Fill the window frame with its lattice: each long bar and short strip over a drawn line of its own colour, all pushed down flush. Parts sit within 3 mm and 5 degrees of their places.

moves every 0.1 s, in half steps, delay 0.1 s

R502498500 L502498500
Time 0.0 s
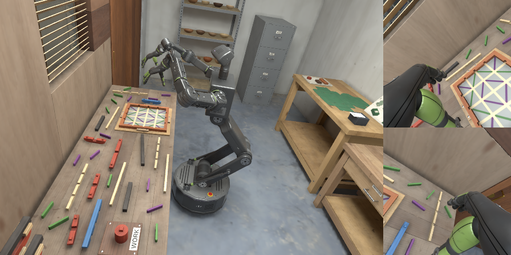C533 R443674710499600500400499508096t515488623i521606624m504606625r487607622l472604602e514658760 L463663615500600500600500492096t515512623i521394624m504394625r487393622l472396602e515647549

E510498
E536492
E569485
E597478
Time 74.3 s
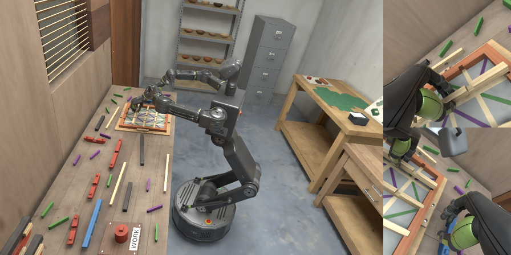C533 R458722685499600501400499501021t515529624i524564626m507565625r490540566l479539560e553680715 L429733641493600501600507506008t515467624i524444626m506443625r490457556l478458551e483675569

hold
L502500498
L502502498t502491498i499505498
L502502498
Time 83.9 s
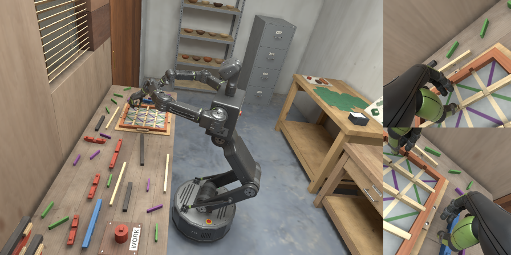C533 R455722680499600501400499497021t515529624i524564626m507565625r490540566l479539560e548680714 L428722633499600499600501508021t515471625i524435626m506436625r490459566l478461559e484670564

B500500554
B501500563
B501500570
B500500574
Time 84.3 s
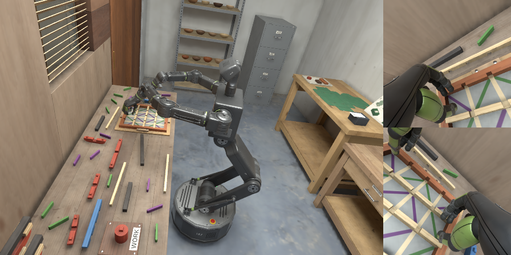C533 R441722654499600501402499479021t515529624i524564626m507565625r490540566l479539560e526680705 L423722603499600499596501527021t515471625i524435626m506436625r490459566l478461559e491670546

B500500573
B500500570
B501500563
B500500554
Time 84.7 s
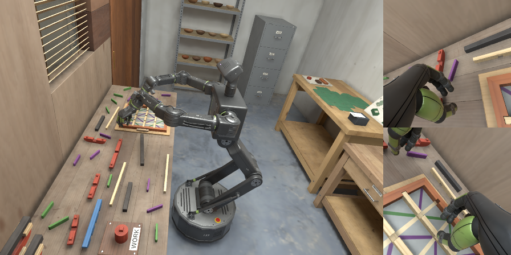C533 R431722623499600501409499459021t515529624i524564626m507565625r490540566l479539560e504680691 L424722569499600499589501546021t515471625i524435626m506436625r490459566l478461559e502670527

B500500543
B500500529
B500500514
hold
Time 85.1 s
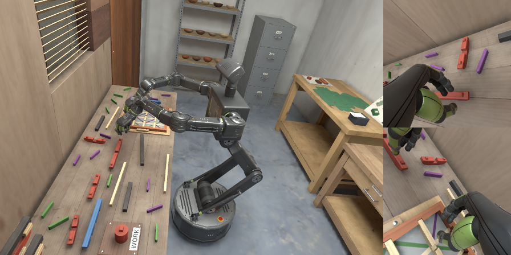C533 R428722608499600501413500450021t515529624i524564626m507565625r490540566l479539560e494680682 L427722554499600499584501554021t515471625i524435626m506436625r490459566l478461559e509670519

hold
R472498508500514500500 L509498465500508500500 B500500500
R440500516500528500500 L513498427500516500500
R415500521500538500500 L517500394502520501500
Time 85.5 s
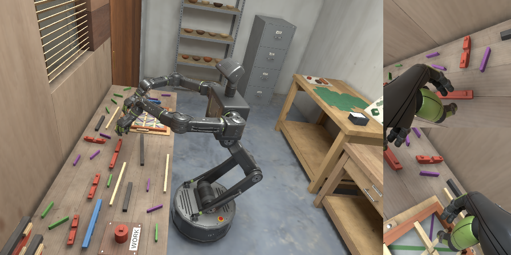C533 R422722611499600500409500460021t515529624i524564626m507565625r490540566l479539560e493680679 L428722547499600499587501549021t515471625i524435626m506436625r490459566l478461559e511670511

R403500525500544500500 L520500387502522501500e543498400
R402502531500546500500 L521500383500524500500
R407504533499544502500 L522498387500526500500
R424508526499536502500 L522498387500526500500
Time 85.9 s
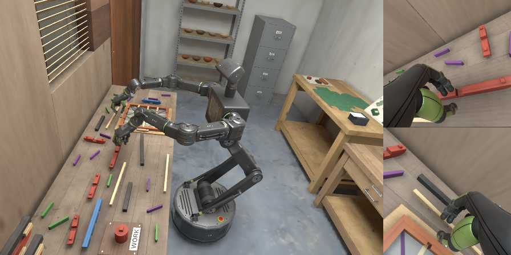C533 R401723617501600500400501491021t515529624i524564626m507565625r490540566l479539560e487680665 L432723523499600499594501533021t515471625i524435626m506436625r490459566l478461559e522671490

R446514518501526503500 L521498385500524500500
R472510510501514503500 L521500385501524498500e552510443
L520500387501524498500e548506455
L520500393500524500500e541508463
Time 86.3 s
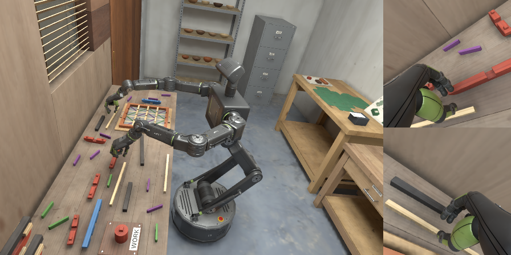C533 R393726619500600500400500503021t515529624i524564626m507565625r490540566l479539560e485679656 L437724495500600500599500513021t515471625i524435626m506436625r490459566l478461559e533672477

R505500504 L520506399500522500500
L514504418499518502500
L511516440500514500500
L506510468500508500500
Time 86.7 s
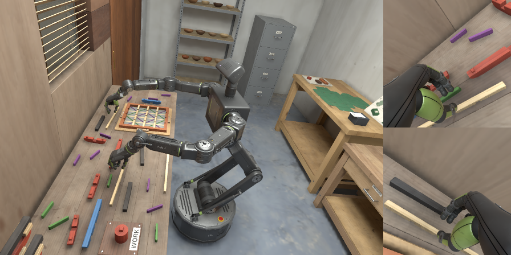C533 R393726619500600500400500503021t515529624i524564626m507565625r490540566l479539560e485680656 L440726479500600500600500501021t515471625i524435626m506436625r490459566l478461559e539676472

hold
L503496503
hold
hold
